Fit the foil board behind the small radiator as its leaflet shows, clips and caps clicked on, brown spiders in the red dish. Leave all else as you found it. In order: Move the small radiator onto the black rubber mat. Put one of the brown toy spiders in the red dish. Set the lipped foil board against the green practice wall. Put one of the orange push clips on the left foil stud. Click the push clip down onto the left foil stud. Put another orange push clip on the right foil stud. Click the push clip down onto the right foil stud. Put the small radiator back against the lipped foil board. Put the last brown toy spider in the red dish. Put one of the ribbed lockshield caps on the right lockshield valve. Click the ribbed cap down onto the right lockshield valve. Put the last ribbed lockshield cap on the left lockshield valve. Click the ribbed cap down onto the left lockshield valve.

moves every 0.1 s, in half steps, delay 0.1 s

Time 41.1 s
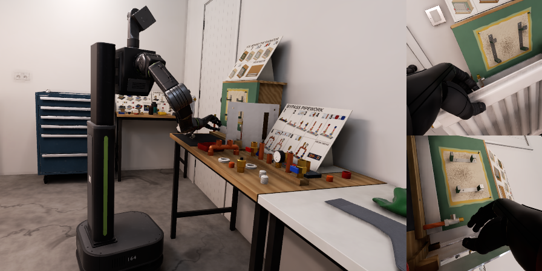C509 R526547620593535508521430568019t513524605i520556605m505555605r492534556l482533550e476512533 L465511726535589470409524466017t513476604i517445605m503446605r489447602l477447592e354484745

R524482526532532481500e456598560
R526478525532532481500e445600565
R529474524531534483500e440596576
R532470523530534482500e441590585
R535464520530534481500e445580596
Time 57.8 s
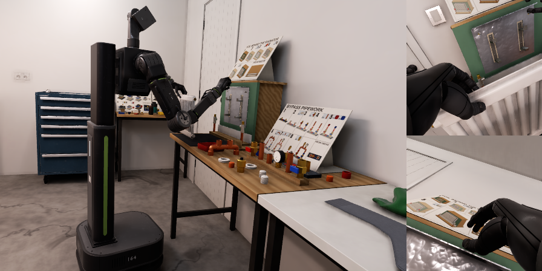C509 R539488673567504574507400499020t513523605i520555606m506555605r492534555l482533550e474539581 L465511726535589470409524465017t513475604i517445605m503446605r489447602l476446591e354484745

Rt500497501i500505501m499497498
Rt500487502i498516502m499487488
Rt500476500i498526500m499483475
Rt500472498i495526497m500485467
Rt500479497i495518496m501495473
Ri495508498m501499485
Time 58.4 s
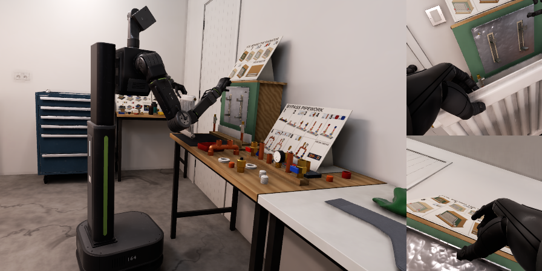C509 R539488673567504574507400499051t513496605i516584605m504536573r492534555l482533550e474539581 L465511726535589470409524465017t513475604i517445605m503446605r489447602l476446591e354484745

Rm500500494
Rm500500497
R498502490498502499500t500502501i500493502
R496518455488502501500t500508501i500489501
R492536414476502500500t500512501i500487501
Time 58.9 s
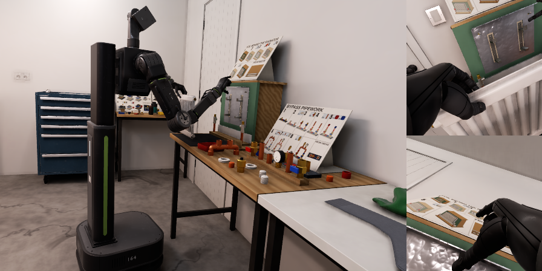C509 R539488672567504574507400499057t513491604i513585605m505536562r492534555l482533550e473539579 L465511726535589470409524465017t513475604i517445605m503446605r489447602l476446591e354484745

R489550381467502501500t500511501i500489500
R487554370463502499500i500488500
R485556369461502500500t500504499i500490500e480438332
R486556372461502500500t500503498i500496500e464434347
R486558372461502500500t500507499i500498500e446440369
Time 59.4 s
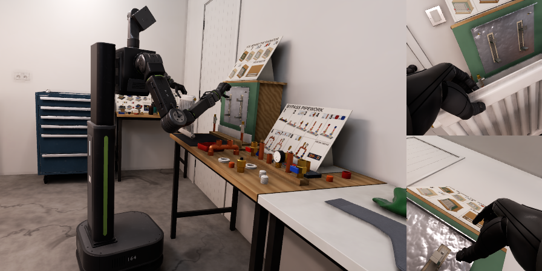C509 R537499648569522569508403523034t513504605i513566605m505536562r492534555l482533550e468531548 L465511725535589470409524465017t513475604i517445605m503446605r489447602l476446591e354484745

R486558372461502500500t500509500e420466404
R487560370461504500500t500503500i500493499e397494442
R487560370460504502500t501514498i502483496m500500498r500500499l501500498e387510468
R488562368460504502500t500503500i500501500m500501500r500500501l501500500e391508479
R489564366460504502500m500500501r500500501e405496478
